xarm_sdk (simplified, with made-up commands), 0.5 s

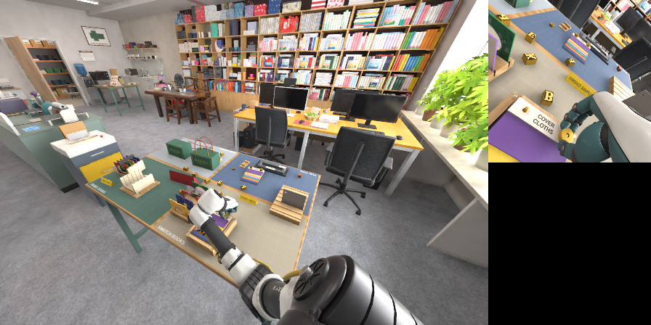R 484 -385 78, 1 1 -100, 28 -96 -1, 15, tips 15 31 124, 24 60 125, 6 63 125, -10 43 56, -22 42 51. Base. Head -46 32. Camera 56 -68 712, 59 -60 -54, -72 -70 0
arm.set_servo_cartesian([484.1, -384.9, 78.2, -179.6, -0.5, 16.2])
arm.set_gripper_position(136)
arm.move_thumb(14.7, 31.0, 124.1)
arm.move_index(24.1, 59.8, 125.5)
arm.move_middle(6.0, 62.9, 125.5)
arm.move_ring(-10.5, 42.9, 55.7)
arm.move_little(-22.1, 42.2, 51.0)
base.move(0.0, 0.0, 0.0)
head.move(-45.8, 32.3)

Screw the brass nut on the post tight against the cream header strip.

arm.set_servo_cartesian([483.1, -385.7, 77.8, -180.3, -0.2, -9.7])
arm.set_gripper_position(3)
arm.move_thumb(17.4, 40.6, 121.9)
arm.move_index(23.3, 55.4, 124.2)
arm.move_middle(6.2, 54.6, 121.6)
arm.move_ring(-10.7, 43.2, 55.5)
arm.move_little(-21.4, 41.3, 50.8)
base.move(-0.1, 0.1, 0.0)
head.move(-45.6, 32.3)
